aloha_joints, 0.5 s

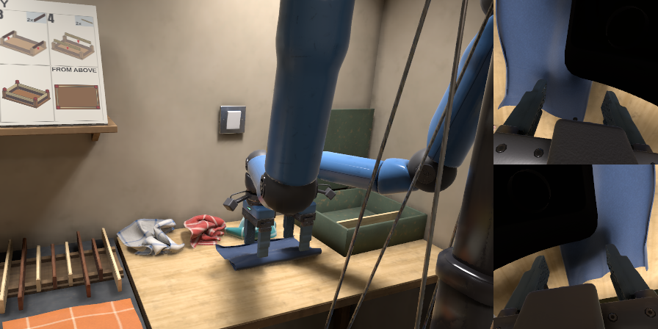R joints -25 8 80 0 -88 -63, 447 -47 56, 0 0 -100, 100 -4 0, 74. L joints -20 7 81 0 -88 -72, 454 76 55, 0 0 -100, -100 5 0, 72. Torso joints 816. Base. Camera -424 577 549, 85 -45 -26, -45 -89 5
[-0.356, 0.128, 1.414, 0.004, -1.544, -1.265, 0.77, -0.431, 0.143, 1.396, -0.003, -1.542, -1.096, 0.79, 0.816, 0.000, 0.000, 0.000]

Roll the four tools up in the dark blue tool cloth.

[-0.354, 0.146, 1.292, 0.004, -1.439, -1.267, 0.81, -0.431, 0.163, 1.272, -0.003, -1.435, -1.096, 0.80, 0.816, 0.000, 0.000, 0.000]
